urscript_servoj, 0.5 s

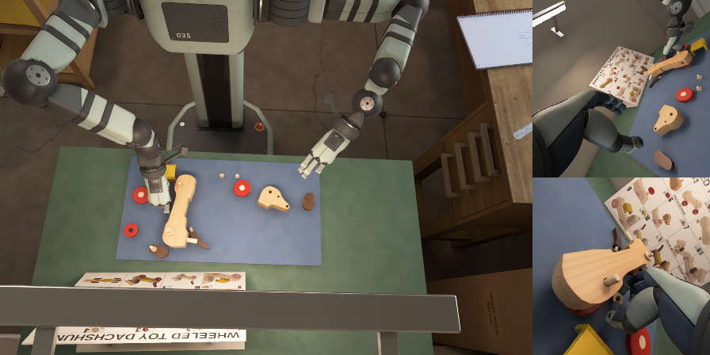R joints 104 19 44 114 40 40 -12, 472 -95 13, 0 -1 -100, 99 13 0, 8, tips 15 24 91, 15 52 91, 5 37 55, -9 35 49. L joints 110 99 72 129 37 -8 -97, 420 287 184, 25 -23 -94, -72 60 -33, 52, tips 13 -7 105, 20 -71 106, 5 -71 105, -8 -34 55. Torso joints 792. Base. Camera 755 123 1065, -32 6 -95, -1 100 6
servoj([1.8173, 0.3327, 0.7678, 1.9906, 0.7013, 0.6931, -0.2081]) # right
rq_move(231) # right
set_thumb([0.015, 0.024, 0.091]) # right
set_index([0.015, 0.052, 0.091]) # right
set_middle([0.005, 0.037, 0.055]) # right
set_ring([-0.009, 0.035, 0.049]) # right
servoj([1.9179, 1.7348, 1.2490, 2.2439, 0.6457, -0.1431, -1.6859]) # left
rq_move(91) # left
set_thumb([0.013, -0.007, 0.105]) # left
set_index([0.020, -0.071, 0.106]) # left
set_middle([0.005, -0.071, 0.105]) # left
set_ring([-0.008, -0.034, 0.055]) # left
set_torso([0.792])
set_base([0.000, 0.000, 0.0000])

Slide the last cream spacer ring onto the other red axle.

servoj([1.9907, 0.5658, 0.6662, 2.1199, 0.4959, 0.5284, -0.6368]) # right
rq_move(255) # right
set_thumb([0.015, 0.028, 0.089]) # right
set_index([0.016, 0.048, 0.090]) # right
servoj([1.9182, 1.7359, 1.2493, 2.2455, 0.6461, -0.1426, -1.6858]) # left
rq_move(90) # left
set_index([0.020, -0.072, 0.105]) # left
set_middle([0.006, -0.072, 0.105]) # left
set_base([0.000, 0.000, -0.0002])
